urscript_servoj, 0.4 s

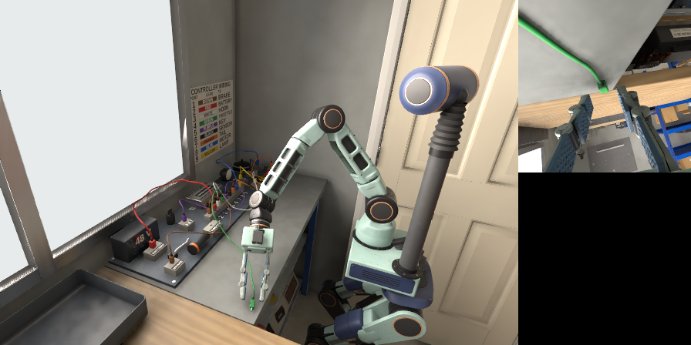R joints -4 33 33 117 67 40 47, 328 444 35, -24 79 -57, -95 -30 0, 40. Torso joints 231. Base. Camera 87 1017 678, 35 -85 -40, -92 -39 3
servoj([-0.0753, 0.5775, 0.5693, 2.0417, 1.1649, 0.7028, 0.8283])
rq_move(181)
set_torso([0.231])
set_base([0.000, 0.000, 0.0000])

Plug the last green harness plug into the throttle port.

servoj([-0.0767, 0.5943, 0.5691, 2.0421, 1.1703, 0.6923, 0.8119])
rq_move(217)
